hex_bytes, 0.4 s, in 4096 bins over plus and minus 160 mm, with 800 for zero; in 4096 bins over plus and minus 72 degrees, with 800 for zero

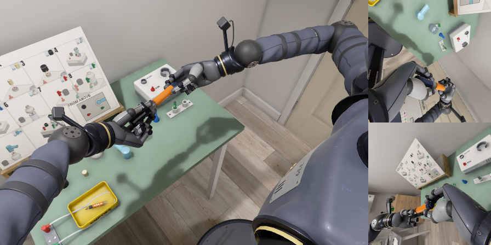R -28 475 474, -68 11 -73, -60 49 63, 11, tips 15 33 124, 24 60 125, 6 58 125, -10 43 56, -22 42 51. L -86 483 410, 68 -12 72, -8 -99 -9, 12, tips 15 -32 125, 23 -59 125, 6 -58 125, -10 -43 56, -22 -42 51. Base. Camera 786, 1 80 60, 100 -1 0

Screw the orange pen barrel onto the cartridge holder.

80480B7F88037F1B6DFFF8008008008008008008008008008008008008008008008067F98038187E6AFDFFB8007F37F3800800800800800800800800800800800800800800800
